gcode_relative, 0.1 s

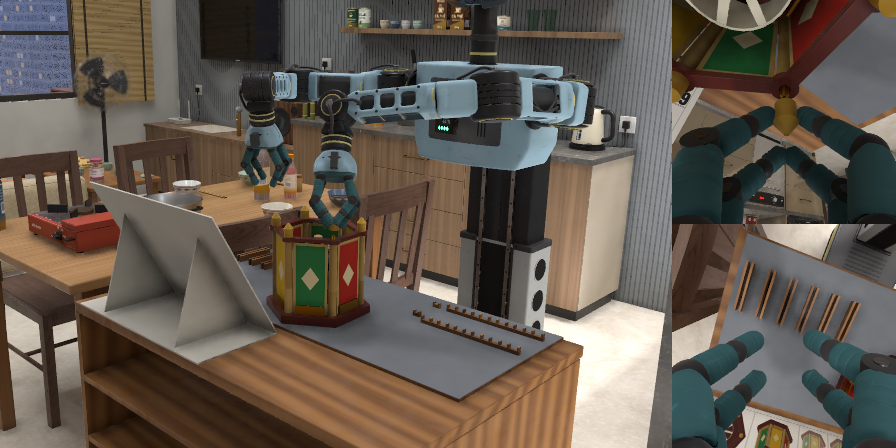R 405 -354 238, -16 -6 -99, -34 94 0, 29, tips 18 -23 131, 19 22 131, -19 23 131, -19 -23 131. L 560 6 229, 32 27 -91, -64 77 0, 13, tips 19 16 131, 19 -13 131, -19 -4 131, -19 7 130. Base. Camera 1582 962 590, -71 -66 -25, -68 73 2

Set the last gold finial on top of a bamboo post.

T1 G91 G1 X0.0 Y0.0 Z0.0 A0.0 B0.0 C0.0 S28.9
T2 G91 G1 X0.3 Y-0.1 Z-3.0 A0.0 B0.0 C0.0 S0.0
